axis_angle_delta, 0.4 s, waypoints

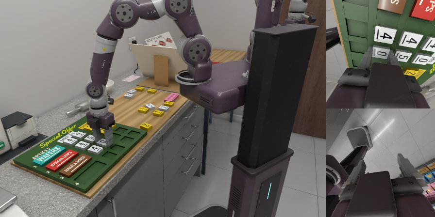R 95 -431 1223, 0 0 -100, 0 -100 0, 94. L 208 500 955, 0 0 -100, 86 51 0, 45. Base. Camera -610 729 1493, 76 -47 -44, -53 -85 -2

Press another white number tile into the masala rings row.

right position: 0.0 0.0 0.0
left position: 0.0 -0.1 -0.2; rotation: -0.92 -0.34 -0.21 0.1; gripper: 6.0
